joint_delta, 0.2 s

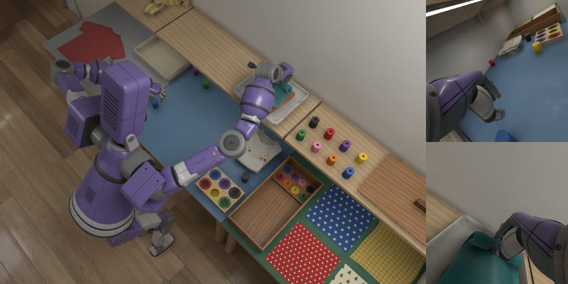R joints 133 25 -83 48 74 -69 25, 735 -197 1209, 15 0 -99, 99 0 15, 7, tips 12 39 123, 21 60 124, 4 61 125, -12 57 122. L joints 84 86 -86 111 111 -25 -46, 427 300 858, 9 -10 -99, -66 73 -14, 28, tips 15 -26 124, 21 -68 126, 4 -69 125, -13 -69 122. Torso joints 430. Base. Camera -102 -640 2353, 33 33 -88, 72 -70 1

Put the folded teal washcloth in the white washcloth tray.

R498493501487498507494504t503493501i500504501m500503500r500507500 L500500500500500500501501t500501500i500500500m500500500r500500500 B500500500
